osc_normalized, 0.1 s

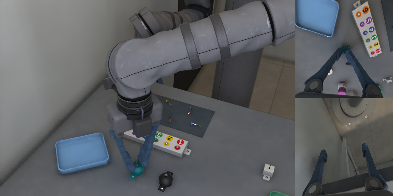R 315 -171 692, 0 0 -100, 0 100 0, 124. L 638 65 814, 1 0 -100, -90 43 0, 14. Camera 992 384 1371, -61 -49 -63, -63 78 0

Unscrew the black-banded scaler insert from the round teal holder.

[0.000, 0.000, 0.000, 0.000, 0.000, 0.000, -1.00, 0.000, 0.000, 0.000, 0.001, -0.006, -0.335, 0.77]
